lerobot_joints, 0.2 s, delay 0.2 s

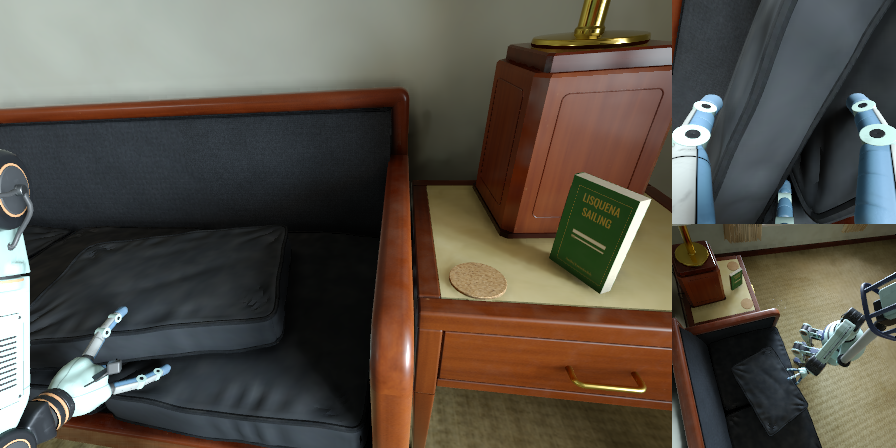R joints -71 98 110 -154 104 1, 111 403 429, 63 70 -34, -22 -26 -94, 142, tips 0 -82 147, 73 41 146, -72 43 146. Torso joints 92. Camera 228 -232 966, 46 72 -52, 81 -58 -8
{"j1.pos": -71.3, "j2.pos": 97.9, "j3.pos": 109.5, "j4.pos": -154.1, "j5.pos": 103.6, "j6.pos": 1.4, "grip.pos": 100, "thumb_x.pos": 0.0, "thumb_y.pos": -82.2, "thumb_z.pos": 146.7, "index_x.pos": 72.5, "index_y.pos": 40.7, "index_z.pos": 146.1, "middle_x.pos": -72.2, "middle_y.pos": 42.9, "middle_z.pos": 146.1, "t1.pos": 92.3}

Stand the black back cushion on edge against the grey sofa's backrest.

{"j1.pos": -67.9, "j2.pos": 96.0, "j3.pos": 106.5, "j4.pos": -158.7, "j5.pos": 100.3, "j6.pos": -1.8, "grip.pos": 99, "thumb_x.pos": 0.0, "thumb_y.pos": -82.5, "thumb_z.pos": 146.6, "index_x.pos": 69.2, "index_y.pos": 42.6, "index_z.pos": 147.1, "middle_x.pos": -69.8, "middle_y.pos": 39.9, "middle_z.pos": 146.5, "t1.pos": 92.2}
